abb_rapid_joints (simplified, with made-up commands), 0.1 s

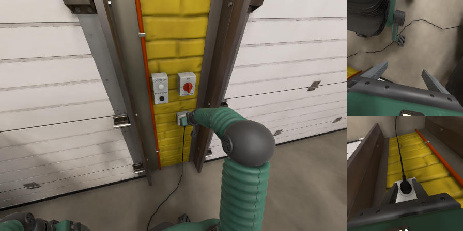R joints 26 19 5 108 14 15 -21, 595 -393 623, 62 -16 -77, 25 97 0, 46. L joints 16 4 2 135 0 41 -14, 337 267 531, 0 0 -100, 0 100 0, 110. Torso joints 197. Base. Head -29 40. Camera 107 -41 1194, 67 -37 -65, -48 -88 0
T_ROB_R: MoveAbsJ [26.4,18.5,4.6,107.9,14.5,14.5,-20.8], v10, fine, tool0;
T_ROB_R: g_MoveTo 46.3;
T_ROB_L: MoveAbsJ [15.8,3.7,1.6,135.4,-0.2,40.8,-14.1], v10, fine, tool0;
T_ROB_L: g_MoveTo 110.0;
Set_torso [196.9];
Set_base [0.0,0.0,0.0];
Set_head [-28.6,40.2];

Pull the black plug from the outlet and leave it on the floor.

T_ROB_R: MoveAbsJ [26.6,18.8,4.9,108.0,14.7,14.0,-21.0], v20, fine, tool0;
Set_base [0.0,-0.2,0.0];
